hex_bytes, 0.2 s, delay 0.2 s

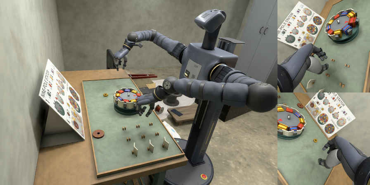R -84 453 1139, 0 100 -1, -73 0 -68, 20, tips 15 22 124, 15 72 126, 6 44 74, -10 40 66, -21 39 59. L 71 514 716, -1 100 0, 92 1 -38, 16, tips 15 -31 124, 24 -62 125, 6 -62 125, -10 -40 66, -21 -39 59. Base. Camera 628, 4 48 87, 100 -9 0

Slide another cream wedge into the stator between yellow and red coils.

800800800800800800CB88008008008008008008008008008008008008008008005F38C489D7EB806534D48800800800800800800800800800800800800800800800800800800
